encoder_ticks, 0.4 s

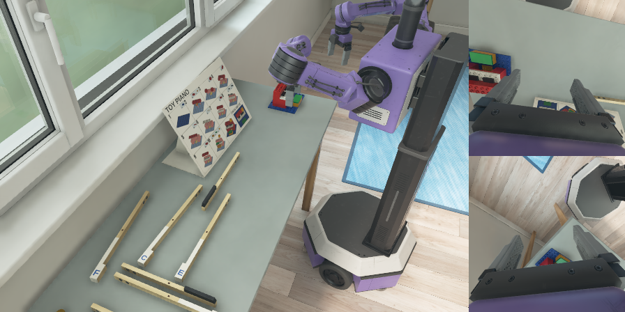R joints 112 77 74 134 -47 -110 31, 369 -260 901, 0 0 -100, -88 48 0, 94. L joints 131 46 56 130 -45 -85 110, 369 140 901, 0 0 -100, -22 98 0, 94. Torso joints 660. Base. Camera -242 1344 1763, 45 -60 -66, -80 -59 -1
3321,2925,2891,3575,1511,794,2397,94,3541,2569,2682,3532,1531,1085,3299,94,660,0,0,2048

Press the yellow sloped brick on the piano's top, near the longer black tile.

done
